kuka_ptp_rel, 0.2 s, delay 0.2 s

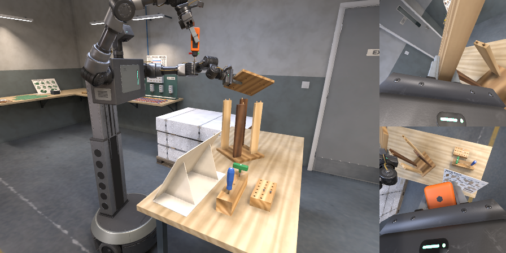R joints 148 6 -125 59 -75 48 127, 615 -142 731, 42 12 -90, 27 -96 0, 42. L joints 90 17 -73 67 -65 -76 -101, 813 255 505, 83 48 -30, 4 -58 -82, 17. Torso joints 875. Base. Camera 920 -1213 636, -29 91 -30, 95 30 1

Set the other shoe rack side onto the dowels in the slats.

R: GRIP(31.8)
L: PTP_REL {A1 -1.31, A2 -5.95, A3 -6.64, A4 -6.35, A5 2.18, A6 -3.48, A7 -2.91}
L: GRIP(0.0)
